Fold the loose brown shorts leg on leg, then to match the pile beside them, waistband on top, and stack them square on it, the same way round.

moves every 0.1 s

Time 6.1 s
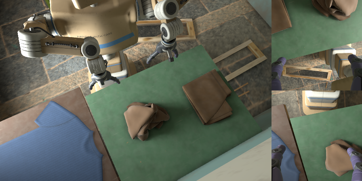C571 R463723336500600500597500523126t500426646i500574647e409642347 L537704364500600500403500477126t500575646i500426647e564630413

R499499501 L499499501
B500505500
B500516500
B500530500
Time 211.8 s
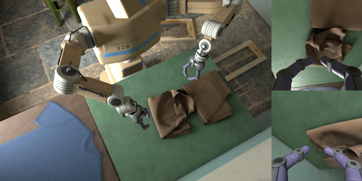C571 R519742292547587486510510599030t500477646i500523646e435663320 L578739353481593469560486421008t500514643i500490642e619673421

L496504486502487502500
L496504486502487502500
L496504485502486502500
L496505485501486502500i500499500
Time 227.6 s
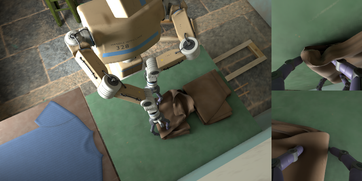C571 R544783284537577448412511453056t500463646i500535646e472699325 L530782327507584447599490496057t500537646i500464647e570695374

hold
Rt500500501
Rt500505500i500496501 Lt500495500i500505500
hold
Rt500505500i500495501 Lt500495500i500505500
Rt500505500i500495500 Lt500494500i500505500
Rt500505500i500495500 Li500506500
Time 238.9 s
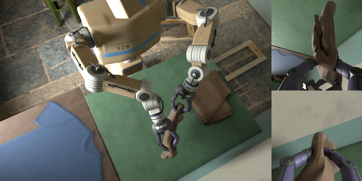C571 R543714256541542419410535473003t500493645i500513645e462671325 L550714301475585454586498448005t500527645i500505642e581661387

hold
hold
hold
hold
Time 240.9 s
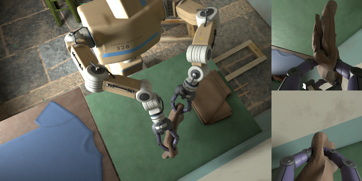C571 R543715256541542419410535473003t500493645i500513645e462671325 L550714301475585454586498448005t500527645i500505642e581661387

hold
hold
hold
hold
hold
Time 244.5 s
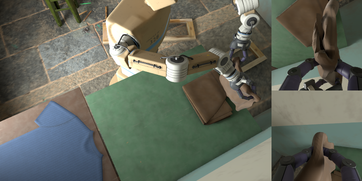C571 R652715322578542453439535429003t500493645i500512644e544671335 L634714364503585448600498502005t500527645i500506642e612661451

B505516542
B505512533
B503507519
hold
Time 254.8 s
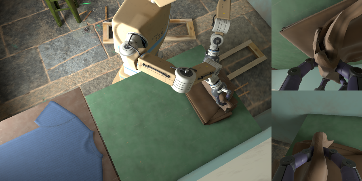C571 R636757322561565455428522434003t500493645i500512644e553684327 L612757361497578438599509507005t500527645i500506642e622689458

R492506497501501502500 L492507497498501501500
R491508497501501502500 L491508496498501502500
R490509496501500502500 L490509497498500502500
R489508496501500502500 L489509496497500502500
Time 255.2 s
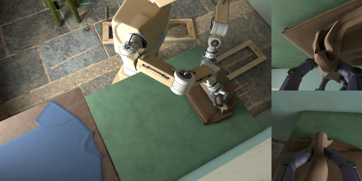C571 R633761320559567455426521435003t500493645i500512644e552685325 L609761359495577436599512506005t500527645i500506642e622693457

R489508496501501502500 L488509496497501502500
R489508496501501503500 L489508496498501502500
R489508496501501503500 L488508496498501502500
R488507495501501503500 L488507496498501502500
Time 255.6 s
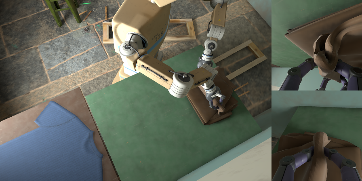C571 R629765318556570455425519436003t500493645i500512644e551687323 L605765357492575434599514504005t500527645i500505642e621698455

R488506495 L488507496498501502500
R489506496500500502500 L488506496498500502500
R488506495500501503500 L487506496497500502500
R488506495500501503500 L487506496497501502500
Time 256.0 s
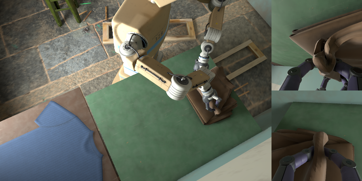C571 R623769315553572455424517438003t500493645i500512645e549688320 L600769354490572431598517503006t500527645i500505643e620702454

R487505495500501503500 L487506495498501502500
R487504495 L487505495498501502500i500528479
R488504495500501502500 L487505496
R490503496500500502500 L488504496499500502500
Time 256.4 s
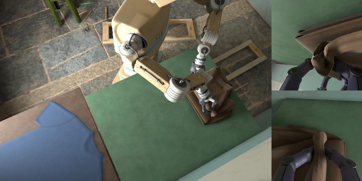C571 R618772313550574455422514438003t500493645i500512645e547689318 L594771352487570430598520502006t500527645i500504644e618706452

R492502497500500502500 L491503497499500502500i500529478
R494501498 L494502499499501501500
R496500499 L495502500
hold
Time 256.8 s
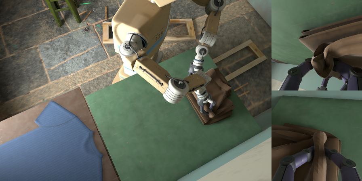C571 R616773311549575455422513439003t500493645i500512645e545689317 L592772350486569429598520501007t500527645i500504644e617707451

hold
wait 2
R498498500 L497500500500501502500
R497498499 L495500499500501503500
R495498498500500499500 L494499498499501503500
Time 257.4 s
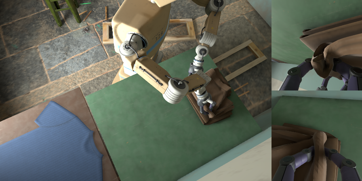C571 R616773311548575455422513439003t500493645i500512645e545689316 L592772350486569429598521501007t500527645i500504644e617707451

R495498497500499498500 L493499497499501503500
R494498497501499497500 L493499497499501503500
R494499497501499497500 L493500497499501503500t500475491
R495500497501499497500 L494500497
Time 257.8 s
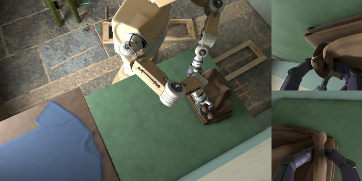C571 R614773310552573456424517438003t500493645i500512645e541689313 L589771348482567428597525499007t500527645i500504644e616709451

R496501498501499497500 L495500498500501502500
R497500499501499498500 Li500530477
hold
hold
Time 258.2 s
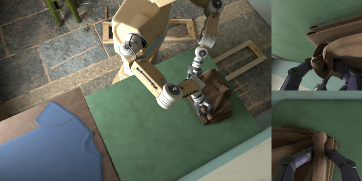C571 R613773309555572458425520437003t500493645i500512645e538689311 L588771348481567428597526499006t500527645i500504644e616709450

R499498501t500523486i500469482 L499500501i500529478
Rt500513492i500479490 L499499501t500482494i500516487
Rt500493499i500500499 Lt500494499i500489500
R499498501t500478501i500516502 Lt500503501i500469502
Rt500476501i500520502 Lt500506501i500466502
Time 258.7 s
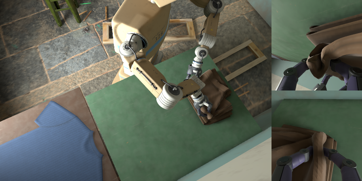C571 R613773309554572458425520437013t500485645i500514645e538689311 L588771347481567428596526498016t500525645i500493645e616709450

Rt500479501i500521502 Lt500507501i500469500
Rt500492500i500509501 Lt500506501i500485500
Rt500499500i500502500 Li500497500
Ri500498500 Li500503501
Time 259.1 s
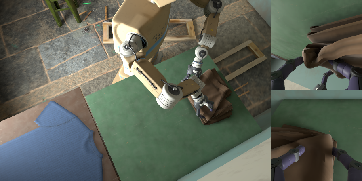C571 R613773309554572458425520437049t500467646i500532647e538689311 L588771347480567428596527498049t500531646i500466646e616709450

R500498501t500507499i500489498
Rt500512497i500482495
Rt500512497i500483496 Li500501500
Ri500491498
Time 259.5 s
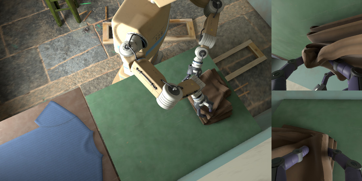C571 R613773309555572458425520437024t500477644i500518643e538689311 L588771347480567428596527498046t500531646i500469647e616709450

Rt500503500i500498501
Rt500500501i500502502
Rt500499502i500503502
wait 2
Ri500501501 Lt500502501
R498498501 L499498501
R495497500i500501501 L497497500499500500500
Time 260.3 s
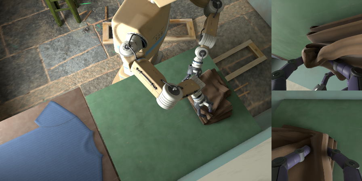C571 R613773309555572458425520437025t500478646i500519646e538689311 L588771347480567428596527498046t500531646i500469647e616709450

R492496497 L493496499498500500500t500502500
R487494495500499499500 L490494499498500501500
R486491495 L490491499498500501500
R488489496500500500500 L493488501t500499500
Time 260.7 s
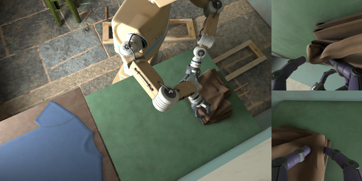C571 R608771306556572458426521436025t500479646i500520646e533688307 L585769346480565426596527498048t500533646i500469647e616709450

R491487498 L497487503t500498500
R492486499t500490500i500511500e495489499 L498486505500500501500e503489500
R493484499500500501500e496488500 L498485505501500502500e502489499
R493481501500501502500 L497483505502499502500e501489499
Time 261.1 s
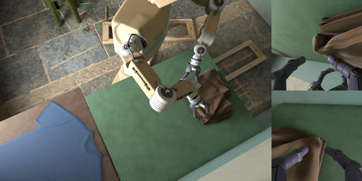C571 R605766305555572458426521437033t500474646i500524647e530683306 L584765347480564426596528498046t500532647i500469647e617705450

R494479502i500504500 L497482506503499502500
R495478503500500502500 L497482507504499502500
R497479503500500502500 L497483506504499502500
R498484503 L497487505503500501500
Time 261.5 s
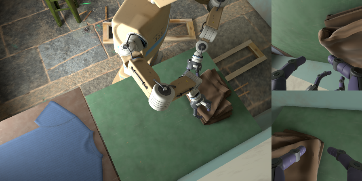C571 R602757305553574458425519437045t500469646i500530647e528677307 L583757350479568429595531502046t500532647i500469647e617699450

R499490503 L498492504502500501500
R499495502 L499495502
hold
hold
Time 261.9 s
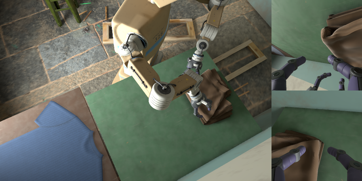C571 R602755306553574458424518437045t500469646i500530647e528676307 L582755350478569431595532502046t500532647i500469647e617698450

hold
R500494504500501501500t500489500i500512500 L502496506502500500500t500510500i500490500
R500489507t500477500i500523500 L506491511504499500500t500522500i500478500
R500482511500501501500t500467500i500534500 L510485518508497500500t500532500i500467500
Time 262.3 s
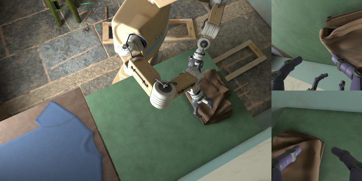C571 R602752307552575458424518438074t500454646i500544647e529675308 L584753353479572434595532505072t500546647i500457647e618696451

R500476514501502501500t500466500i500531500 L514481523511496500500t500532500i500464500
R500473516t500480501i500523500 L515479525513496499500t500523499i500475499
R500472516501502501500i500513499 L516478527514495499500t500511499
R500472516501502501500t500496499e504475517 L516477527514495499500t500505499
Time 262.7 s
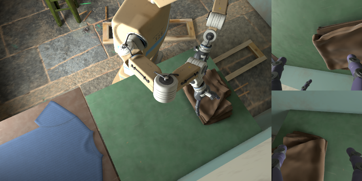C571 R603741313550576458422518440126t500428647i500573647e530667312 L591744364484583447594529517126t500573646i500427647e618684453

R500472517501502501500e502471519 L517477528514495499500
R499472517501502501500t500498499e501475518 L517477527513494499500
R500472516502502501500e500476519 L517478527513494499500
R500473515502502501500e499479518 L516478526513495498500t500499500e487470501
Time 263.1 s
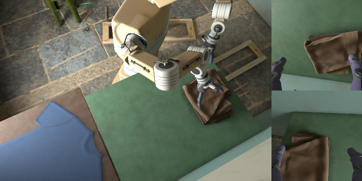C571 R603731319548577458420518443126t500425646i500573647e530655321 L598736374489591460593524529126t500575646i500426647e616673455

R500474515501502501500e499481518 L515479525512495498500e484468501
R500480512e499484516 L511484520510496498500e486475500
R500486509500501500500e499489512 L507490513506497499500e490484498
R499493505 L503495506503499499500
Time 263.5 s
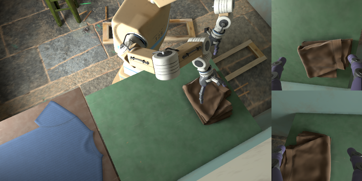C571 R603722324547578458419518445126t500425646i500573647e529648327 L604730383493596473591517537126t500574646i500426647e610662456

hold
L500499502
hold
Rt500506500i500495500 Lt500495500i500505500
R500499502
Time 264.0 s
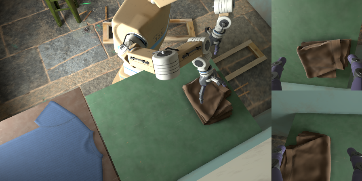C571 R603722324546578458419518445126t500426646i500572647e529648328 L604730383493596474591516537126t500573646i500427647e610661456

R501500502 L500500501t500495500
R502501503500499500500t500504500i500496500 L501501501t500496500i500504500
R504502504500498500500i500496500 L502502501t500496500i500504500
R505504505500498500500t500503500i500496500 L502502501499500499500i500504500
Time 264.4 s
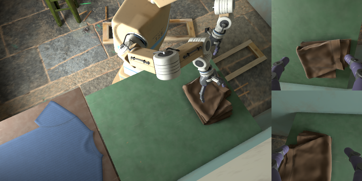C571 R604723325547578458419518444118t500433646i500567647e530648328 L605731383493596474591516537118t500567646i500433647e610662456

R506505506500497500500t500503500i500496500 L503503500t500497500i500504500
R508507507499496499500t500503500i500496500 L504505500499500499500i500504500
R510508507499496499500t500503500i500496500 L504506500498500499500t500497500
R510509508499496500500t500503500i500496500 L505507500498501499500t500497500i500503500
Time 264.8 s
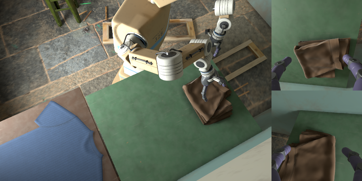C571 R607726327549577460422518440109t500437646i500562647e533650328 L606733382495596473592516537109t500564646i500438647e612663456

R510510509499495500500t500503500i500496500 L506507500t500497500i500503500
R510509509499495499500t500503500i500496500 L505507500499500498500t500497500i500503500
R510510508500495499500t500498500i500496500 L505508499498500498500t500502500i500504500
R510510509499495500500i500496500 L505508499498501499500
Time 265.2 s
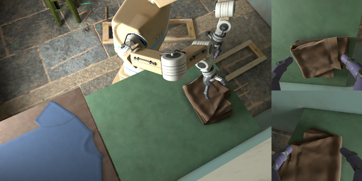C571 R613732331552577463427518434100t500440646i500557647e538654329 L609737381496595470592515536102t500560646i500442647e613666457

R510510509499495500500i500496500 L506508500498501498500i500504500
R511510509499494499500i500496500 L506508500i500504500
R511511508499494499500t500499500i500496500 L505509499498500498500
R510511508498495499500i500496500 L505509499498501498500i500504500
